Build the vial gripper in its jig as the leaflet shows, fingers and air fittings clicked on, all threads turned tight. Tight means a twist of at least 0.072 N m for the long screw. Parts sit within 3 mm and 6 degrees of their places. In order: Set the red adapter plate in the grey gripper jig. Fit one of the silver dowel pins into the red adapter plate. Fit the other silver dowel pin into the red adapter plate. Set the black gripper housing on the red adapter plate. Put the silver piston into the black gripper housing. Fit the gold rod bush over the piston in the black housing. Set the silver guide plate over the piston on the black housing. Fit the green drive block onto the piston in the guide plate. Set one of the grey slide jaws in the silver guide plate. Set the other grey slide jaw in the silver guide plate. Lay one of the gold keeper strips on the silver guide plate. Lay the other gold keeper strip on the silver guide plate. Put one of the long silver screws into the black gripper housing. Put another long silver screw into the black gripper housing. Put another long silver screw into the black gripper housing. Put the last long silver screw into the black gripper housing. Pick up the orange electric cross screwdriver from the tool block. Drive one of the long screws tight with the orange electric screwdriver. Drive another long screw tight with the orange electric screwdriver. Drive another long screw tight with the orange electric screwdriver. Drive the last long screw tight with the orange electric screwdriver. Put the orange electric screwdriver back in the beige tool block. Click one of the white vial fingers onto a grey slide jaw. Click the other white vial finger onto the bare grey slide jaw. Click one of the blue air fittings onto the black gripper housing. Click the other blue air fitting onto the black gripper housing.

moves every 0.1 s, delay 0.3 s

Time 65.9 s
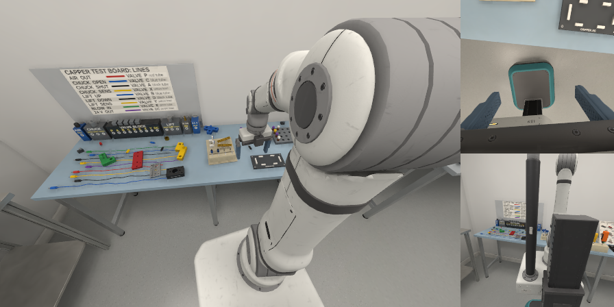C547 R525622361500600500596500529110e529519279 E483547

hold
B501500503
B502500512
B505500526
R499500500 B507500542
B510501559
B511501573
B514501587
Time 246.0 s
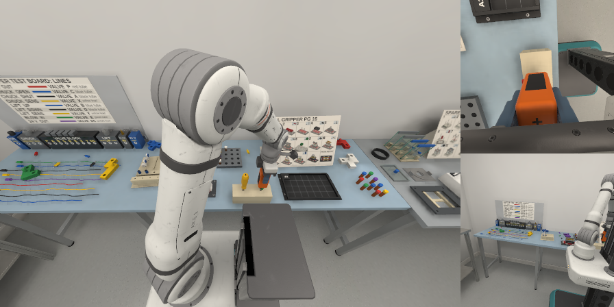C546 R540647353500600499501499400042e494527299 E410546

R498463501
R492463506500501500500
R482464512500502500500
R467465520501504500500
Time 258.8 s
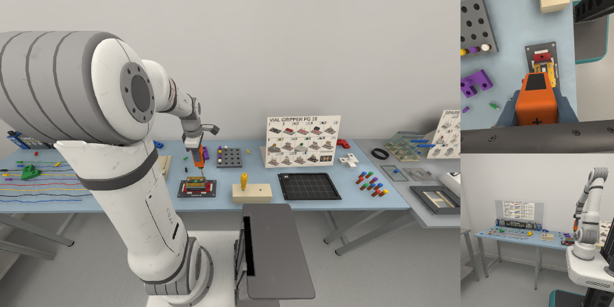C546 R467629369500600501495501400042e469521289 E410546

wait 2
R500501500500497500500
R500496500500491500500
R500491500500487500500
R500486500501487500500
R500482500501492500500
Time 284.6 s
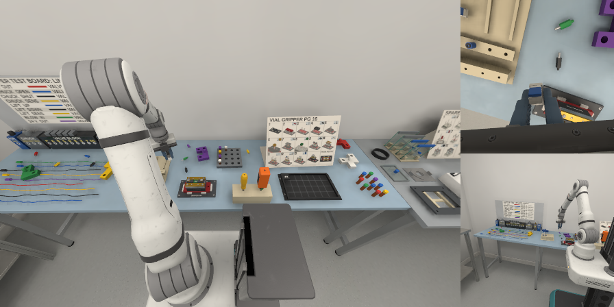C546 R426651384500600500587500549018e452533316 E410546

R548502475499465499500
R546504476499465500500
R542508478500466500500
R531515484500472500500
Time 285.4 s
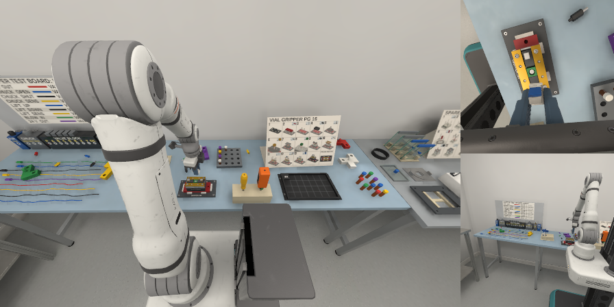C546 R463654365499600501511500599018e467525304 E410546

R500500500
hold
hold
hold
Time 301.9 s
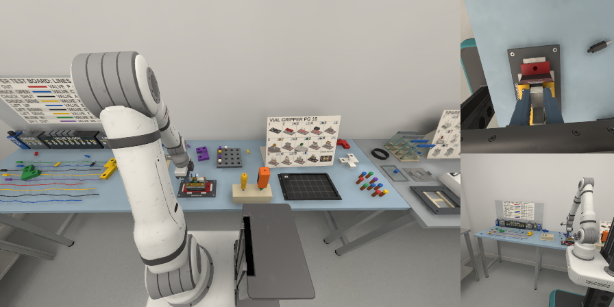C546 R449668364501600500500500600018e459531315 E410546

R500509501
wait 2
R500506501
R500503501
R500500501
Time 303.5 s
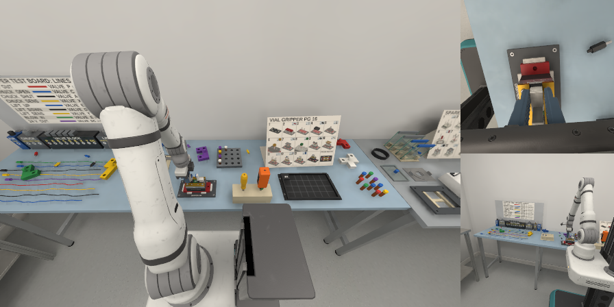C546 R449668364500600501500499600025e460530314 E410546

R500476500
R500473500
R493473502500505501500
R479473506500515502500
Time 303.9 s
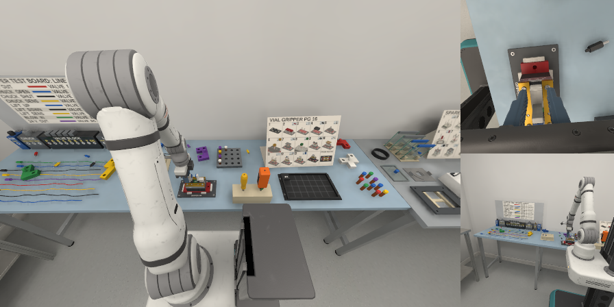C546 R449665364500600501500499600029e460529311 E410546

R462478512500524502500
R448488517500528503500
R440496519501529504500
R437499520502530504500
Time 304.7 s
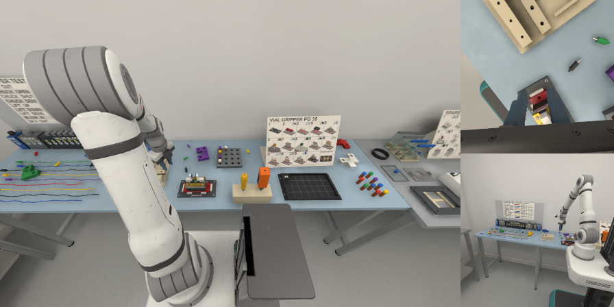C546 R419650373495600504552499586029e450529309 E410546

R444511520504531503500
R452523517504532503500
R465538513504533502500
R478551509505533502500
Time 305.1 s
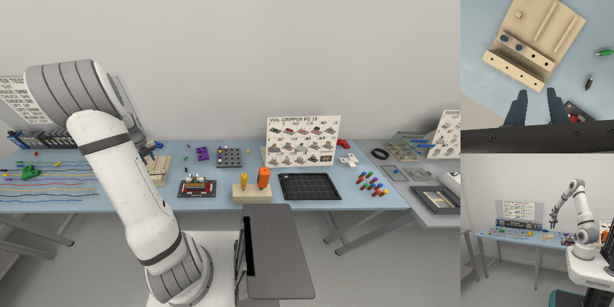C546 R398651380495600508578499562029e441534314 E410546

R489545506504526502500
R496526502502514502500
R500506501501504501500
hold
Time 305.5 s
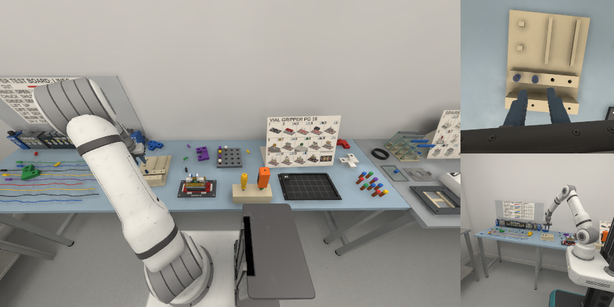C546 R382664385498599516598499521029e428545321 E410546

hold
R501514500
R502526501
R502530501
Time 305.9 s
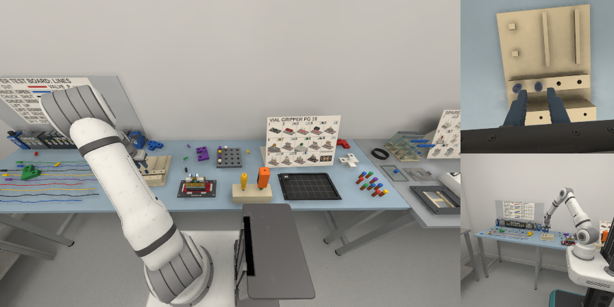C546 R381670386498598518600500509029e425548324 E410546

R500522501
R500512499
R500506499
hold
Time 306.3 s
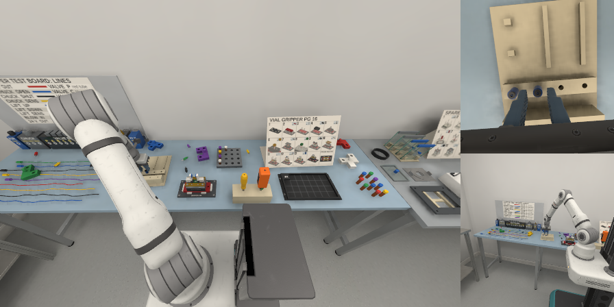C546 R382680386498598518600500509029e422553328 E410546

hold
R500499500500500500472
hold
hold
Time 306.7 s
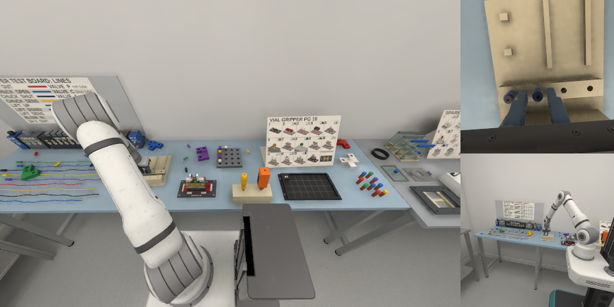C546 R381682386498598518600500509029e422554328 E410546

hold
hold
hold
hold
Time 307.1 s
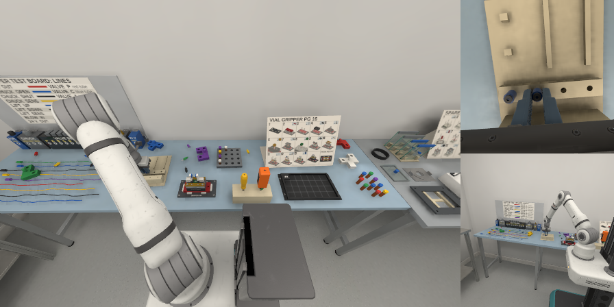C546 R381682386498598518600500509014e422554328 E410546

hold
R500489500
R501477500500502500500
R506465498500514500500
R513462495500526500500
R524466491500533500500
R534476487500534500500
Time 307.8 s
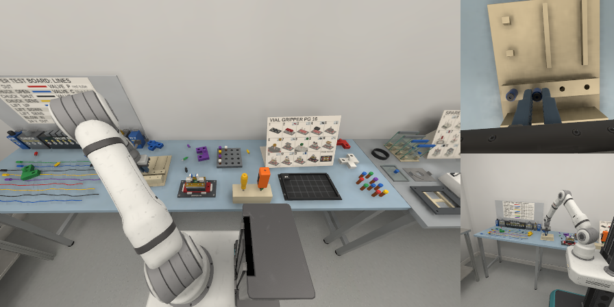C546 R382678386498598518600500508014e423551326 E410546

R544487483500534500500
R550495480500534499500
R553499479500534499500
R554500478500534500500
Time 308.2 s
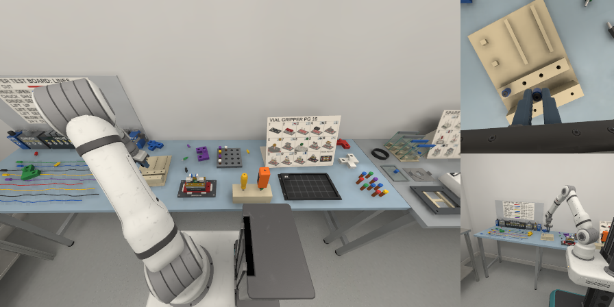C546 R390665383505598517595501468014e430543320 E410546

R555500478500534500500
R554500477500534500500
R550504479499534500500
R545509481499533500500
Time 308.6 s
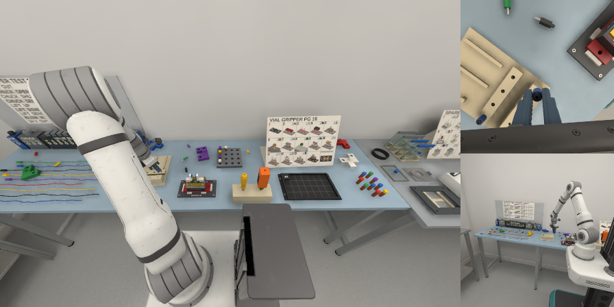C546 R411663375512598513569501428014e439536315 E410546

R535520485500532499500
R526528490500529499500
R519529495500519499500
R516522499
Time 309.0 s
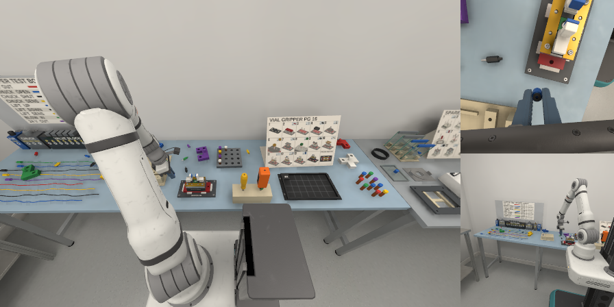C546 R434666366516599504523500403014e448533315 E410546

R511513499
R504506500
hold
hold
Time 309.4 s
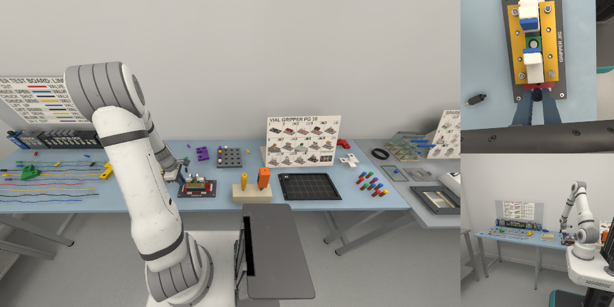C546 R441676364517598500501500400014e448536321 E410546

hold
R501503499
R501507498500500501500
R501507498
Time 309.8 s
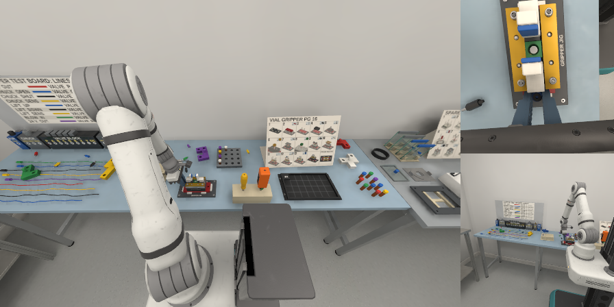C546 R442677364518598501501500400014e448537322 E410546

R500504499
R500502500
R500503501
hold
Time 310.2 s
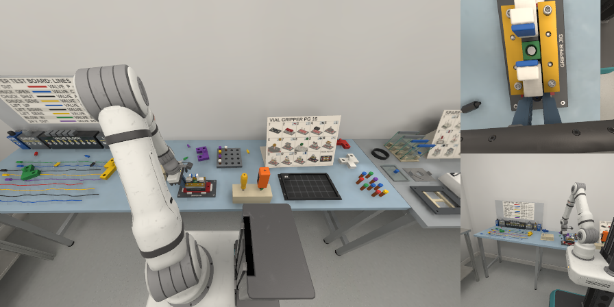C546 R442679363517599501501500400014e448538323 E410546

R500502500
hold
hold
hold
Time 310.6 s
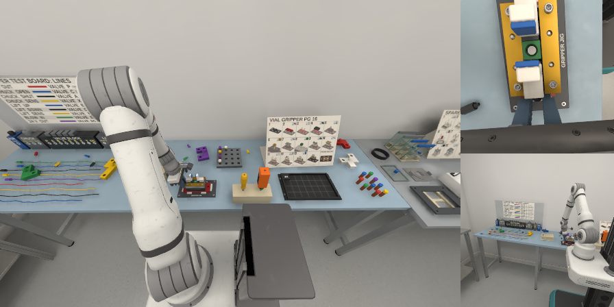C546 R442680363517599500501500400014e448539324 E410546

R500502500
R500505500
R500506500
R500506500
R500508500
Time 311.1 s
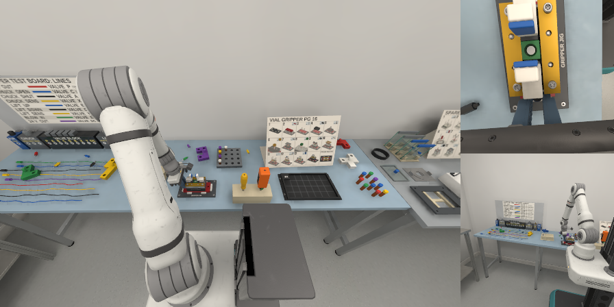C546 R442681363517599501501500400014e448539325 E410546

R500510500
R500510500
hold
hold
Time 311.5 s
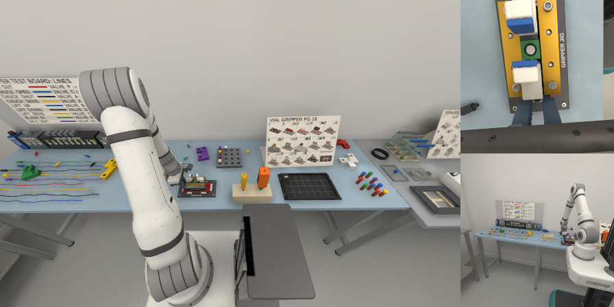C546 R442681364517599501501501400014e447539326 E410546

R500506500
R500503500
R500500500
R500498500
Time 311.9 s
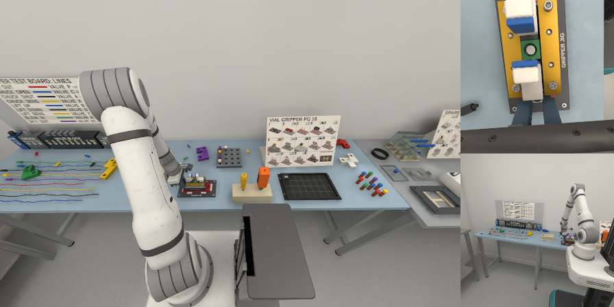C546 R442682364517599501501501400014e447540326 E410546

hold
R500497500
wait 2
R500498500500500500512
hold
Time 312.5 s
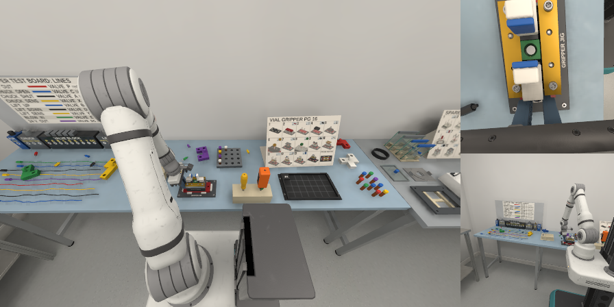C546 R442681363517599501501500400014e448539325 E410546

hold
hold
R499499500
R493491500
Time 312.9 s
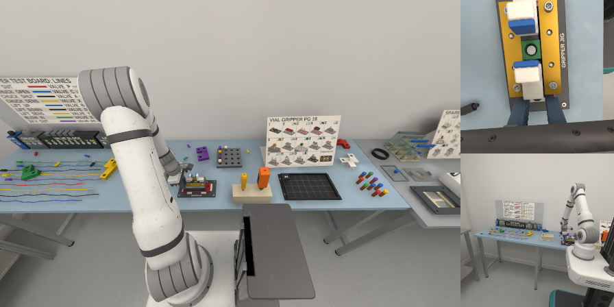C546 R442681363517599501501501400025e448539325 E410546

R487482500500498500500
R483472502500489500500
R481468504500479500500
R472472510500471500500
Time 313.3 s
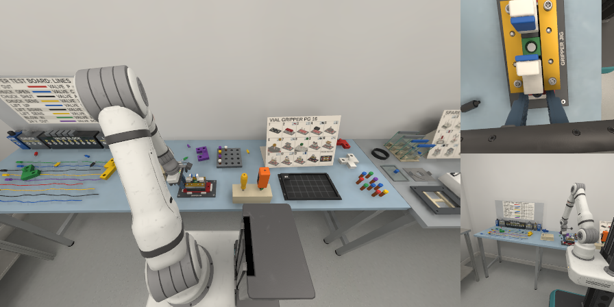C546 R441679363517599501501500400026e448538324 E410546

R462481514500467500500
R451490518500466499500
R446496519500466500500
R442499519500466500500
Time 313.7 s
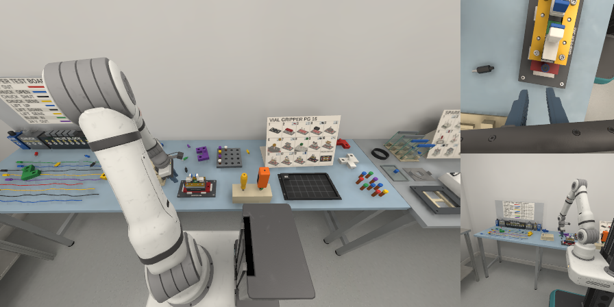C546 R431667366516599506532501405026e447533315 E410546

R442500520499465500500
R441500520499465500500
R441501520500466501500
R442502519500466501500
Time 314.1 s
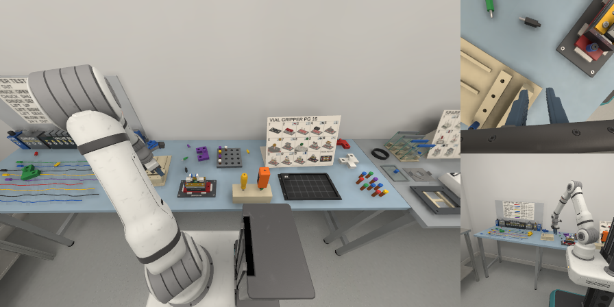C546 R409665373512598513572500431026e438536315 E410546

R445503518500466501500
R451510516500465500500
R460516513500468500500
R476513507500479501500
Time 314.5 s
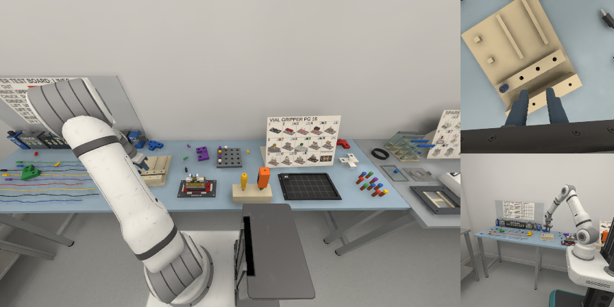C546 R385666381505599516596500473026e428543319 E410546

hold
hold
hold
R500501501
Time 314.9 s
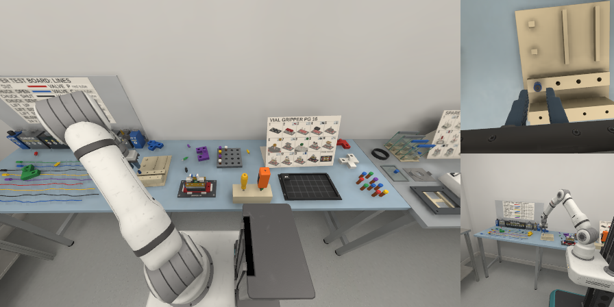C546 R371671385499599517600500509026e420551323 E410546

R500508501
R501520500
R500528500
R500527500
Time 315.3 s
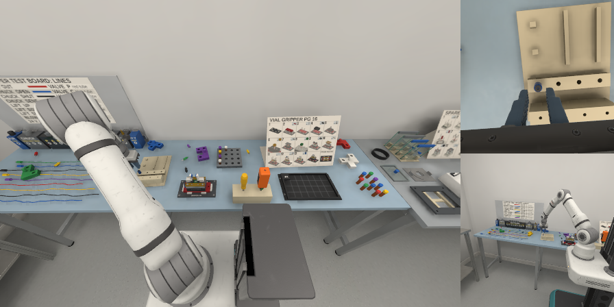C546 R371671385498599517600501509026e420551324 E410546

R500518500501500500500
R501509500
R500503500
hold
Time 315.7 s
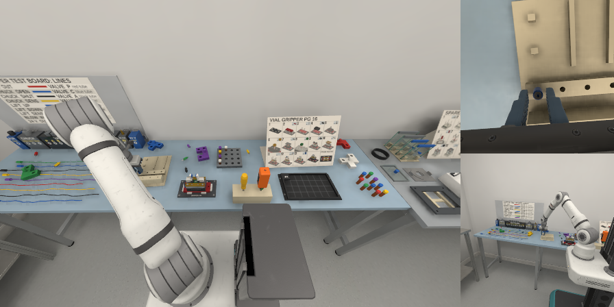C546 R372681385498598517600500509026e417557327 E410546

R500500500500500500475
hold
hold
hold
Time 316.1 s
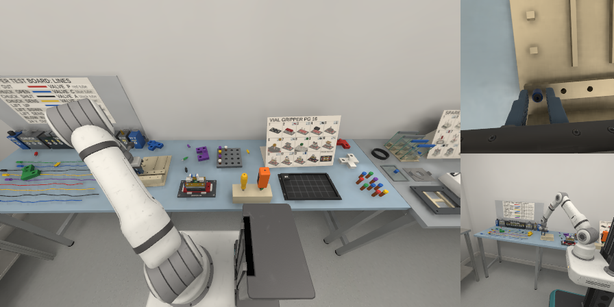C546 R371682385498598518600500509026e417557327 E410546

hold
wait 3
R502486499
R507471498
R523458495
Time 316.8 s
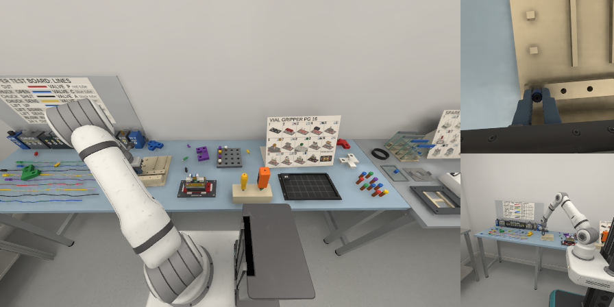C546 R371682385498598518600500509014e417557327 E410546

R541455491
R554458488
R560464487499498500500
R563472487499488499500
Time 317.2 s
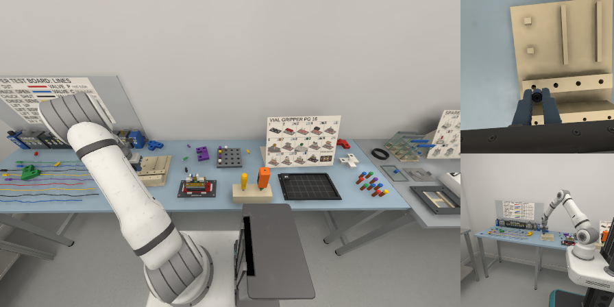C546 R375673384498598518600500509014e422550324 E410546

R565477488499478499500
R567481488500471499500
R567483489500469500500
R568486490500469500500
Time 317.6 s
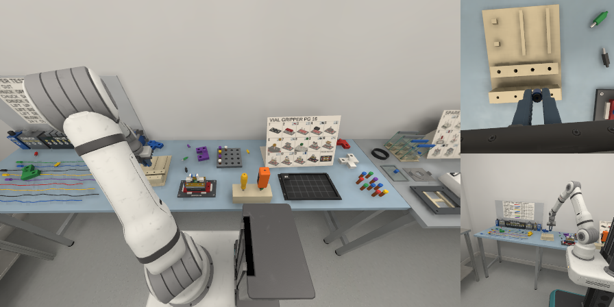C546 R398658380497598518599501515014e439535314 E410546

R568488490500469499500
R569492491500470499500
R569496491500470499500
R569502491500470499500
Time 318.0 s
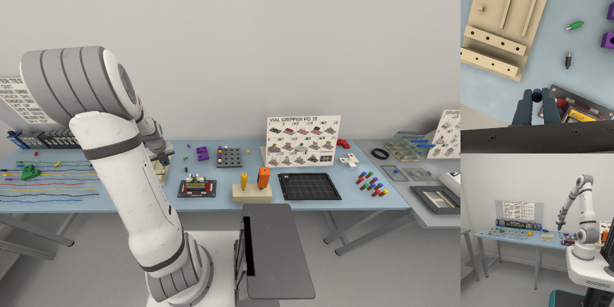C546 R429650375489598515581501558014e459526303 E410546

R568510490500469499500
R562524488500469499500
R553539486499469500500
R536553484500469500500
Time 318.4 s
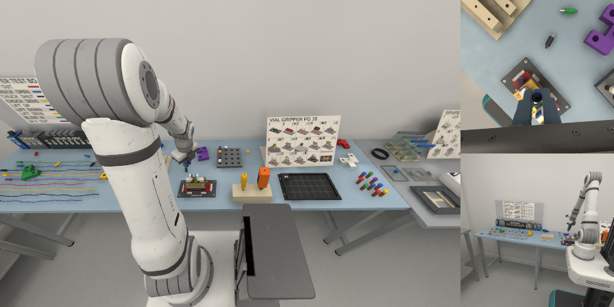C546 R453648372485598511555500583014e467524300 E410546

R520559483500471499500
R501549488500482499500
R489532495500493499500
R489515499
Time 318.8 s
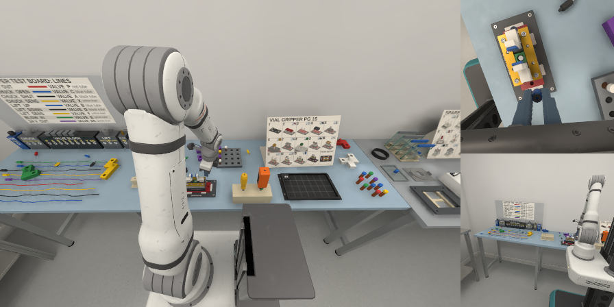C546 R474662367482598503515500599014e476529311 E410546

R495506500
hold
hold
hold
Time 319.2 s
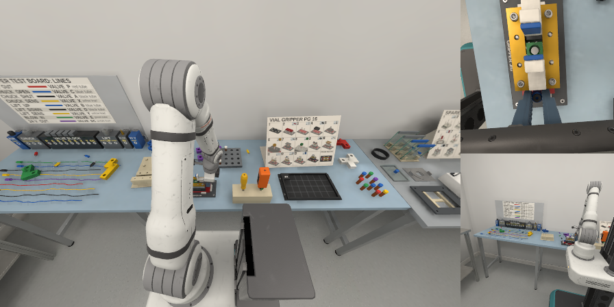C546 R473677363483599500499500600014e478535323 E410546

R500503500
R501506501
R501506501
R500504501
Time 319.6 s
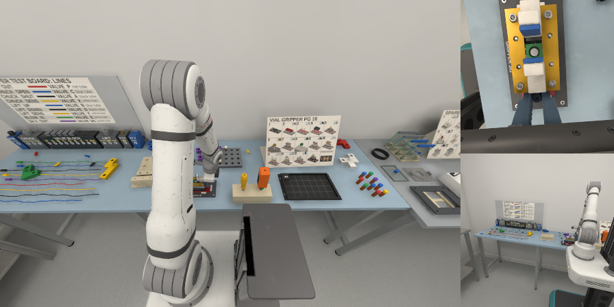C546 R473677363483598500499499600014e478536323 E410546

R500502500
R500502500
R500503500
hold
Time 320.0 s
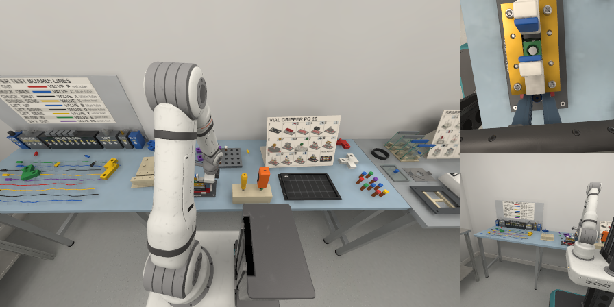C546 R473680364483598500499500600014e478537325 E410546

hold
hold
R500502500
R500505500
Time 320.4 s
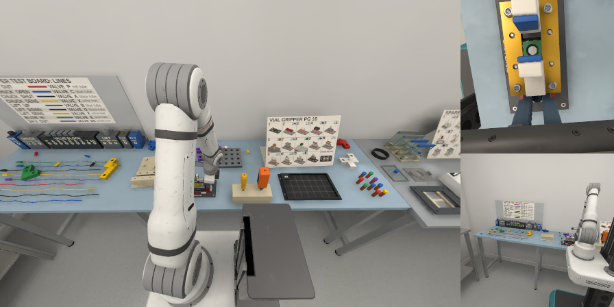C546 R473681364483598500499499600014e478537326 E410546

R500506500
R500506500
R500508500
R500510500500500500500
hold
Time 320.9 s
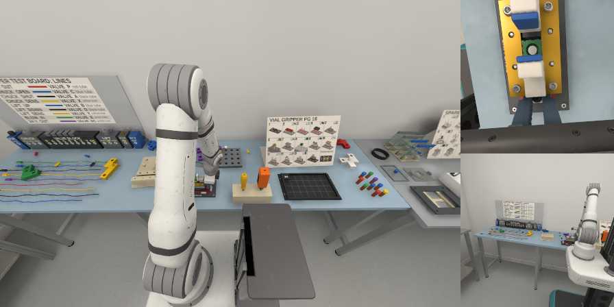C546 R473681364483598500499499600014e478538327 E410546

hold
hold
R500506500
R500503500
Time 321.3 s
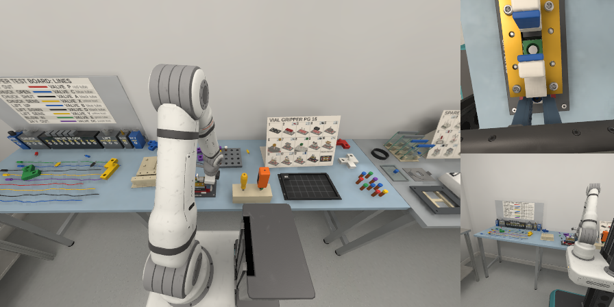C546 R473682364482598501499499600014e479538328 E410546

R500500500
R500498500
hold
hold
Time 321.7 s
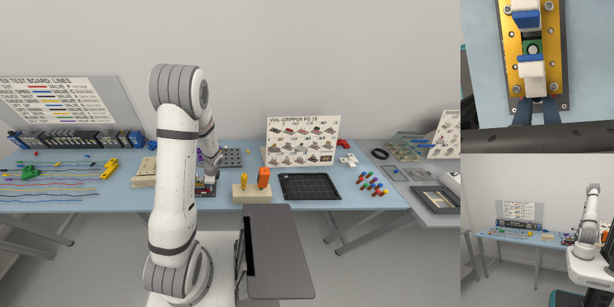C546 R473682364482598501499499600014e479538327 E410546

R500497500500500500512
hold
hold
R500500500
R501500500
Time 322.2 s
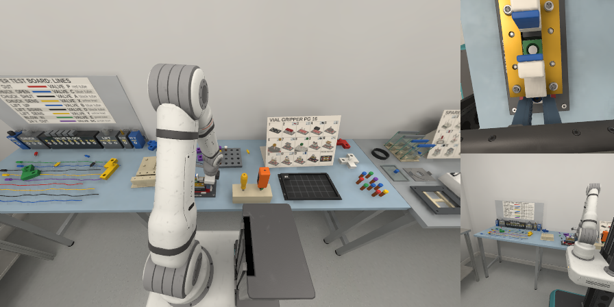C546 R473681364482598500499499600016e478538327 E410546

R505493500
R511484500
R513475500
R513469500500500500534
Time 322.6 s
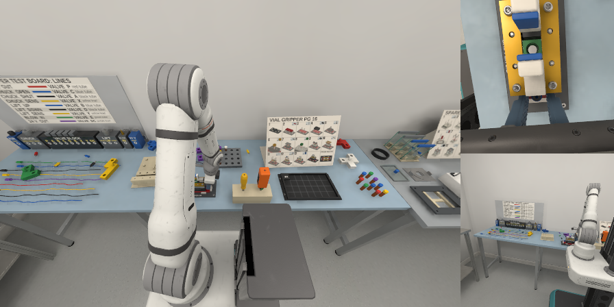C546 R474681364482598500499499600026e478538326 E410546

R511463499
R510459499
R510457500
R510457500
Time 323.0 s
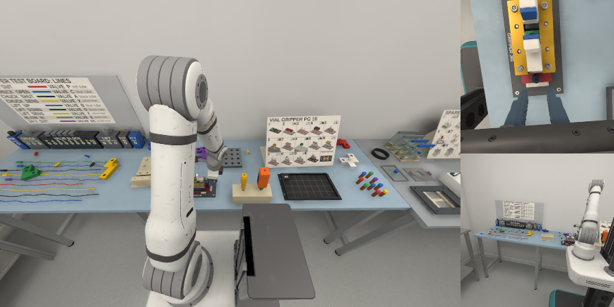C546 R478670364482598501499499600032e479533318 E410546

R510458500
R509460500
R506474500
hold
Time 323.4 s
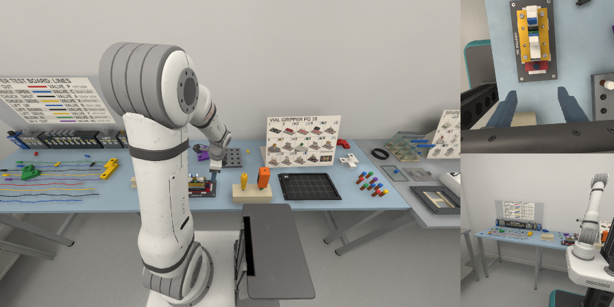C546 R483653364482598501499499600060e478526304 E410546

hold
hold
R500500500
hold
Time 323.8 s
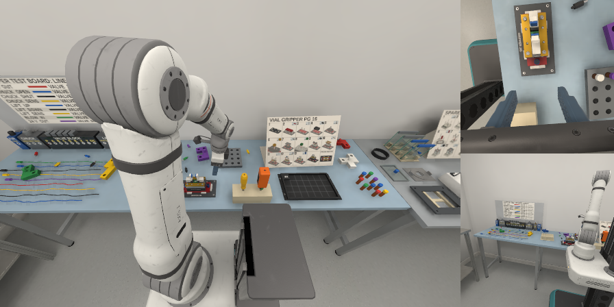C546 R485644364482598501499499600060e477524296 E410546

hold
hold
hold
hold
